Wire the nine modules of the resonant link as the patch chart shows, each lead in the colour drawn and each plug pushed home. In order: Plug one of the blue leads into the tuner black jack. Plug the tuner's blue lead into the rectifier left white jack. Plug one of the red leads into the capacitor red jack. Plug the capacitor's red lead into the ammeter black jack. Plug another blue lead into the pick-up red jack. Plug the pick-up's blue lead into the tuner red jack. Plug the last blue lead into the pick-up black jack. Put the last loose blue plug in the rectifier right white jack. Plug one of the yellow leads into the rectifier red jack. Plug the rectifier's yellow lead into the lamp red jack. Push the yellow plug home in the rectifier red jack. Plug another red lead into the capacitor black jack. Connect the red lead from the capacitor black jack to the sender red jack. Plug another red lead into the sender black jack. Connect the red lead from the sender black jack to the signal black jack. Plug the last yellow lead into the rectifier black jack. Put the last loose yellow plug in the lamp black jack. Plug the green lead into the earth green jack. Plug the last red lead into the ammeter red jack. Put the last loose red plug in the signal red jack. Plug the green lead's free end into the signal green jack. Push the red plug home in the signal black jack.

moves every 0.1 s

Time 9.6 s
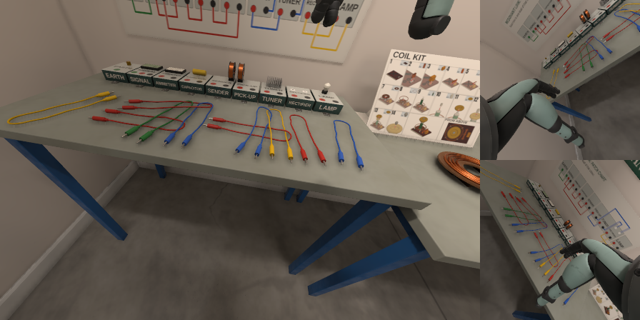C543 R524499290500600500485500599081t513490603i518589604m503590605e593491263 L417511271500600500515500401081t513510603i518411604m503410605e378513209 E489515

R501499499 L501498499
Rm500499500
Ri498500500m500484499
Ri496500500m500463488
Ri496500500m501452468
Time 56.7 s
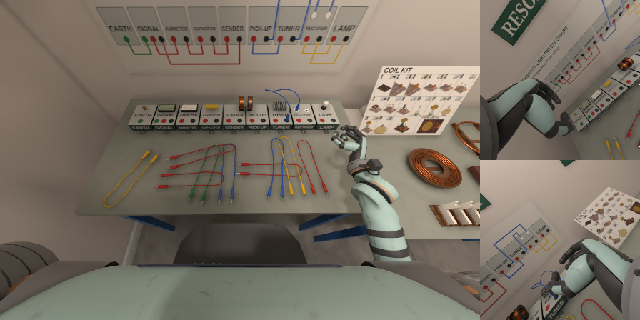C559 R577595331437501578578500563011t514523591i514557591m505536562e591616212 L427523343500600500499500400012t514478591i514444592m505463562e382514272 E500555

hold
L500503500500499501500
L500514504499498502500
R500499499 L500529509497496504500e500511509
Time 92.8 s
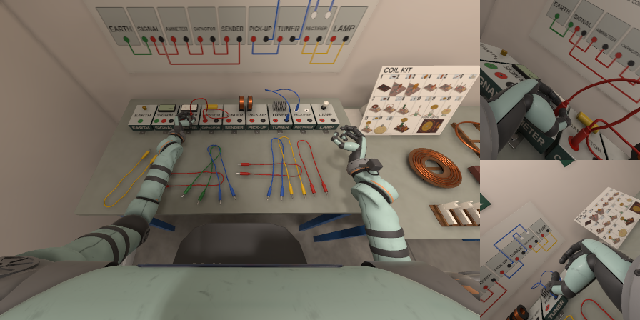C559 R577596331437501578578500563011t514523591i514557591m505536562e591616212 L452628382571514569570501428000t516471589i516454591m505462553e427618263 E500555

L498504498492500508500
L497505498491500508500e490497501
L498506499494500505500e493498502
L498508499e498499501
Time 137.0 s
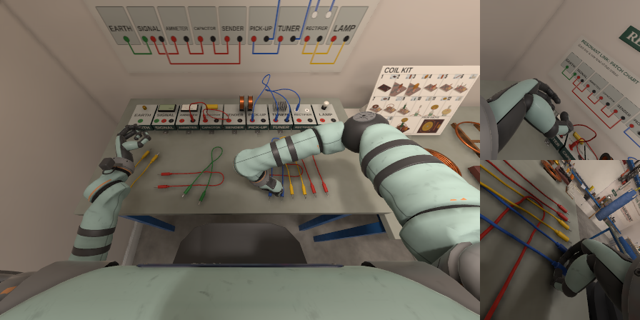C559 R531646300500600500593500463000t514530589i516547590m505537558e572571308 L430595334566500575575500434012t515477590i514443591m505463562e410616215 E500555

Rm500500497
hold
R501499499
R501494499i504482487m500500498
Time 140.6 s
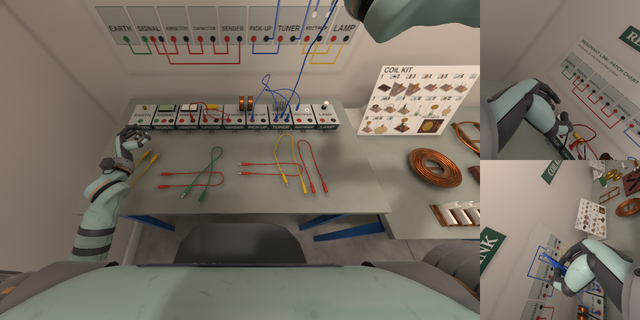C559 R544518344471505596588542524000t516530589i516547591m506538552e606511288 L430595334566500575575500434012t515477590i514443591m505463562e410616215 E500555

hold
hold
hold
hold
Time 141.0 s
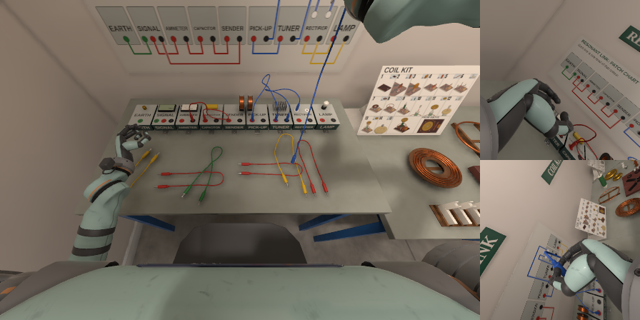C559 R544518344471505596588542524000t516530589i516547591m506538552e606511288 L430595334566500575575500434012t515477590i514443591m505463562e410616215 E500555

hold
hold
hold
hold
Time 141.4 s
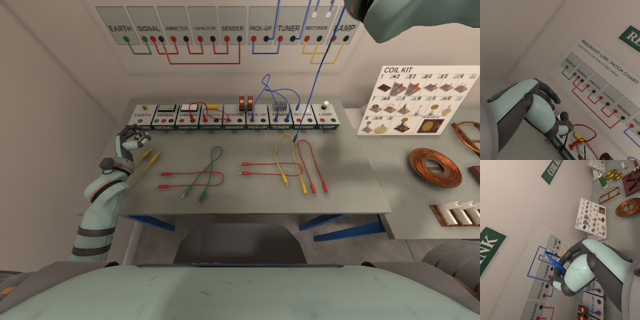C559 R544518344471505596588542524000t516530589i516547591m506538552e606511288 L430595334566500575575500434012t515477590i514443591m505463562e410616215 E500555

hold
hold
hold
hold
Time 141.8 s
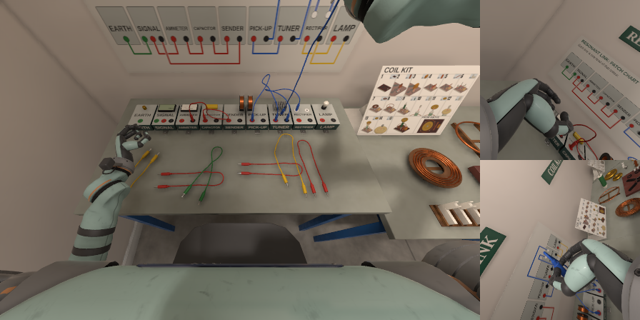C559 R544518344471505596588542524000t516530589i516547591m506538552e606511288 L430595334566500575575500434012t515477590i514443591m505463562e410616215 E500555

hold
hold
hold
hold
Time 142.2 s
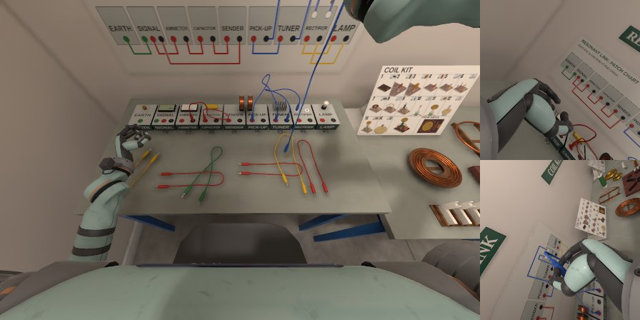C559 R544518344471505596588542524000t516530589i516547591m506538552e606511288 L430595334566500575575500434012t515477590i514443591m505463562e410616215 E500555

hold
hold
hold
Ri504481485
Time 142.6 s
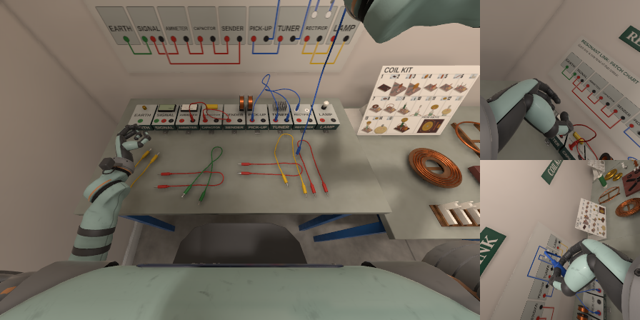C559 R544518344471505596588542524000t516530589i516547591m506538552e606511288 L430595334566500575575500434012t515477590i514443591m505463562e410616215 E500555

hold
hold
hold
hold
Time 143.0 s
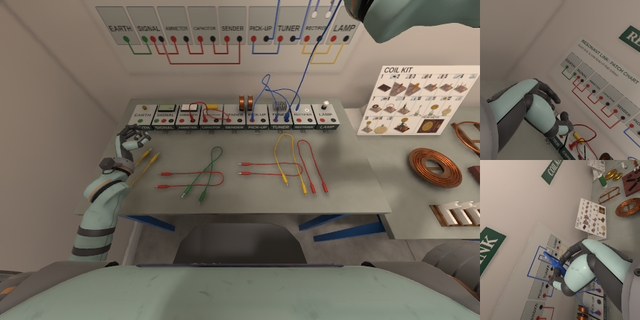C559 R544518344471505596588542524000t516530589i516547591m506538552e606511288 L430595334566500575575500434012t515477590i514443591m505463562e410616215 E500555

hold
hold
hold
hold
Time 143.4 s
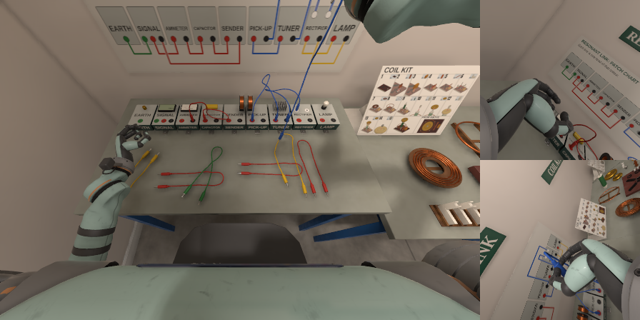C559 R544518344471505596588542524000t516530589i516547591m506538552e606511288 L430595334566500575575500434012t515477590i514443591m505463562e410616215 E500555

hold
hold
hold
hold
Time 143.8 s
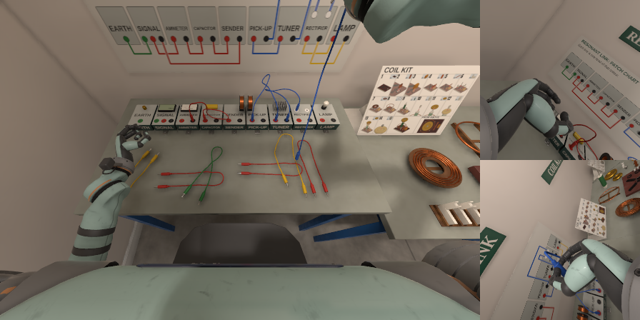C559 R544518344471505596588542524000t516530589i516547591m506538552e606511288 L430595334566500575575500434012t515477590i514443591m505463562e410616215 E500555

hold
hold
hold
hold
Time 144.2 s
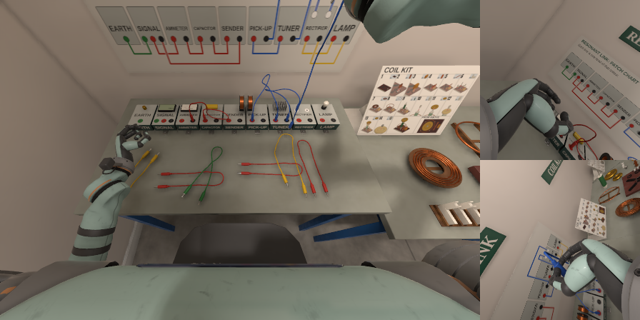C559 R544518344471505596588542524000t516530589i516547591m506538552e606511288 L430595334566500575575500434012t515477590i514443591m505463562e410616215 E500555

Rt502518490i504481485
hold
hold
hold
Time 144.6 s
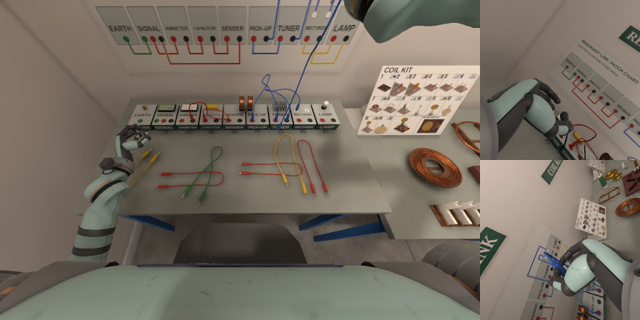C559 R544518344471505596588542524000t516530590i516547591m506538552e606511288 L430595334566500575575500434012t515477590i514443591m505463562e410616215 E500555

hold
hold
hold
hold
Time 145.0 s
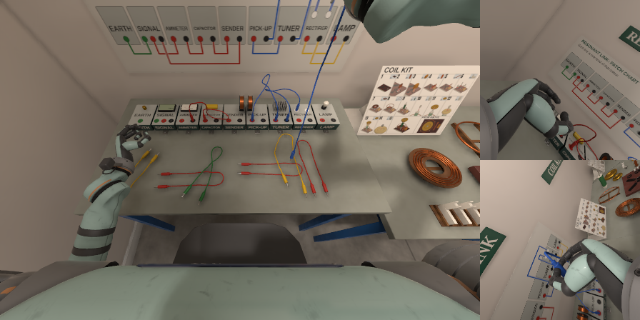C559 R544518344471505596588542524000t516530590i516546591m506538552e606511288 L430595334566500575575500434012t515477590i514443591m505463562e410616215 E500555

hold
hold
hold
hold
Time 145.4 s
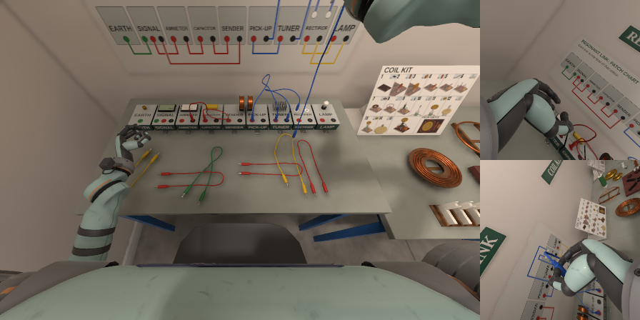C559 R544518344471505596588542524000t516530590i516546591m506538552e606511288 L430595334566500575575500434012t515477590i514443591m505463562e410616215 E500555

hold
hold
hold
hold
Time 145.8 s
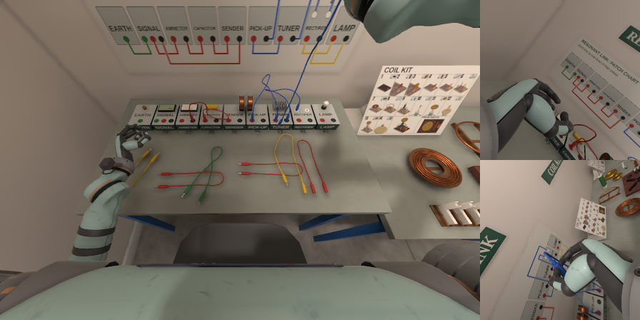C559 R544518344471505596588542524000t516530590i516546590m506538552e606511288 L430595334566500575575500434012t515477590i514443591m505463562e410616215 E500555

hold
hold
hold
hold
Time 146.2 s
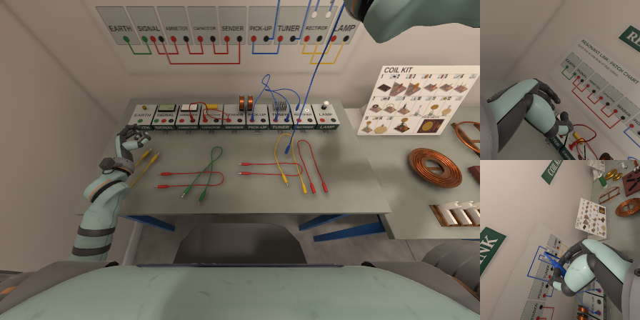C559 R544518344471505596588542524000t516530590i516546590m506538552e606511288 L430595334566500575575500434012t515477590i514443591m505463562e410616215 E500555

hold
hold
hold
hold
